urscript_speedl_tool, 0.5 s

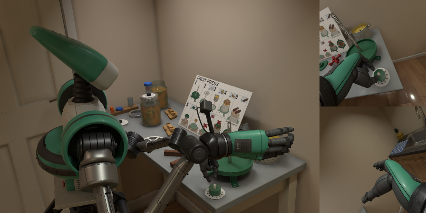R 250 409 821, 60 15 79, 80 -7 -60, 96, tips 15 -12 123, 21 106 124, 4 106 125, -13 107 122, -28 104 102. L 140 746 1127, 18 96 -20, -73 0 -68, 9, tips 15 -29 124, 15 -63 125, 6 -44 74, -10 -40 66, -22 -39 59. Base. Camera 820, -3 36 93, 100 8 0

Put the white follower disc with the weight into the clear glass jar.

speedl(in_tool([0.000, 0.000, 0.000, 0.00, 0.00, 0.00]), a=5) # right
rq_move(0) # right
set_thumb([0.000, 0.000, 0.000]) # right
set_index([0.000, 0.000, 0.000]) # right
set_middle([0.000, 0.000, 0.000]) # right
set_ring([0.000, 0.000, 0.000]) # right
set_little([0.000, 0.000, 0.000]) # right
speedl(in_tool([0.000, -0.003, -0.001, 0.00, 0.00, 0.00]), a=5) # left
rq_move(229) # left
set_thumb([-0.001, 0.004, 0.001]) # left
set_index([-0.001, -0.008, 0.001]) # left
set_middle([0.000, 0.000, 0.002]) # left
set_ring([0.000, 0.000, 0.003]) # left
set_little([0.000, 0.000, 0.000]) # left
set_base([0.000, 0.000, 0.000])
